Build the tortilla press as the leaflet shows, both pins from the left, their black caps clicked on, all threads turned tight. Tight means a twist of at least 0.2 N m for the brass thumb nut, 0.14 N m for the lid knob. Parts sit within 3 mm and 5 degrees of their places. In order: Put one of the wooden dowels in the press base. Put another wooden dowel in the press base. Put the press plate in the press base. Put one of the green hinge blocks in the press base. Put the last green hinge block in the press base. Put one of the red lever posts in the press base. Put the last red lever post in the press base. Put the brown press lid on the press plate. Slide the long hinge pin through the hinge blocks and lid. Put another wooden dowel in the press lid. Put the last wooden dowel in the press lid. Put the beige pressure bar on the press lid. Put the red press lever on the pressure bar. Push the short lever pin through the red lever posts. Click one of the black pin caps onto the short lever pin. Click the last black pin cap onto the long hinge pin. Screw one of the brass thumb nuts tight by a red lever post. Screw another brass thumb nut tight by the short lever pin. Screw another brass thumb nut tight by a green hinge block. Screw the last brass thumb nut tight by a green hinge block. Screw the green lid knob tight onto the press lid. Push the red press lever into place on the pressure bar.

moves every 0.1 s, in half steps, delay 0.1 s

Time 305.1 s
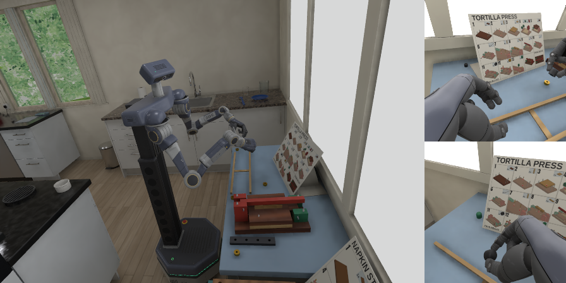C526 R529678568495581559599498511006t515534624i515563625m506545562r490542556l478542551e447679501 L521680620491575435402504519030t515476624i524431626m506430625r490460566l479461560e430676675

B493429500
B493429500
B493429501
B493431501
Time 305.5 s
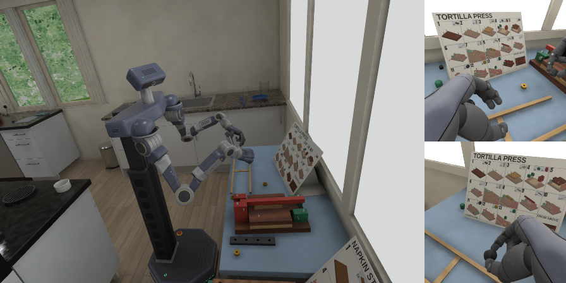C526 R523678541495581559599498511006t515534624i515563625m506545562r490542556l478542551e442679478 L514680593491575435402504519030t515476624i524431626m506430625r490460566l479461560e425676652

B493434500
B494437500
B494440500
B495445500
